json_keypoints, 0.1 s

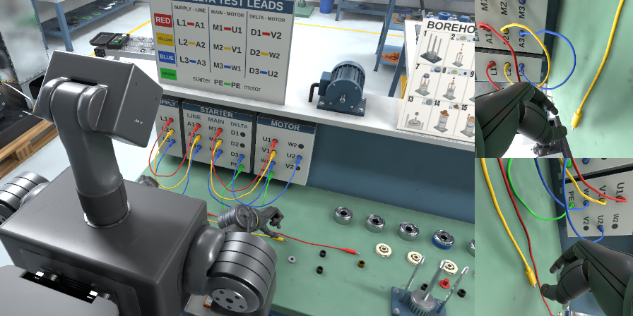R 488 -192 46, 13 -63 -76, 99 8 11, 12, tips 13 22 104, 13 56 105, 5 37 63, -8 34 55, -18 33 50. L 483 263 45, 12 64 -76, -99 5 -11, 11, tips 13 -22 104, 13 -56 105, 6 -36 62, -9 -34 55, -18 -32 50. Base. Camera -260 -311 889, 75 25 -61, 33 -94 2
{"right": {"points": [472.1, -116.4, 137.5, 472.5, -193.4, 44.1, 503.9, -190.9, 47.6], "thumb": [12.7, 22.0, 104.1], "index": [12.7, 56.0, 105.2], "middle": [5.3, 36.7, 62.6], "ring": [-8.1, 33.6, 55.3], "little": [-18.1, 32.6, 50.2]}, "left": {"points": [468.1, 186.4, 136.9, 467.0, 263.6, 43.7, 498.2, 262.0, 47.3], "thumb": [12.6, -22.3, 104.4], "index": [12.9, -56.5, 105.3], "middle": [5.5, -36.2, 62.0], "ring": [-8.5, -34.2, 55.3], "little": [-18.2, -32.5, 50.0]}, "base": [0.0, 0.0, 0.000]}

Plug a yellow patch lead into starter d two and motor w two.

{"right": {"points": [480.2, -112.9, 127.6, 473.7, -190.3, 34.8, 505.3, -189.7, 37.5], "thumb": [12.7, 22.1, 104.1], "index": [12.7, 56.1, 105.8], "middle": [5.2, 36.7, 62.0], "ring": [-8.2, 33.8, 54.7], "little": [-17.9, 32.6, 50.3]}, "left": {"points": [477.2, 184.6, 127.9, 469.3, 262.1, 35.3, 500.5, 262.3, 38.1], "index": [13.1, -56.9, 104.9], "middle": [5.5, -36.8, 61.3], "ring": [-8.5, -34.3, 54.8], "little": [-18.1, -32.5, 50.1]}, "base": [0.3, 0.0, 0.000]}
